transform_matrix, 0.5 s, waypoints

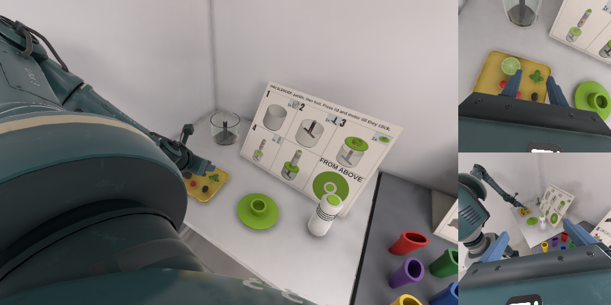R 356 -289 429, 17 94 -29, 98 -16 6, 110. L 342 464 94, 64 20 -75, 29 -96 -1, 50. Base. Head 48 43. Camera 85 61 582, 49 54 -68, 74 -67 0
right matrix: -0.007 0.985 0.175 0.356 0.301 -0.165 0.939 -0.289 0.954 0.059 -0.295 0.429; gripper: 0.110
left matrix: 0.715 0.291 0.636 0.342 0.214 -0.957 0.198 0.464 0.666 -0.006 -0.746 0.094; gripper: 0.050
base: 0.000 0.000 0.000
head: 0.833 0.745

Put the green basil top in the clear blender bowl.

right matrix: -0.007 0.985 0.175 0.357 0.301 -0.165 0.939 -0.289 0.954 0.059 -0.295 0.429
left matrix: 0.725 0.235 0.648 0.314 0.174 -0.972 0.159 0.444 0.667 -0.003 -0.745 0.082
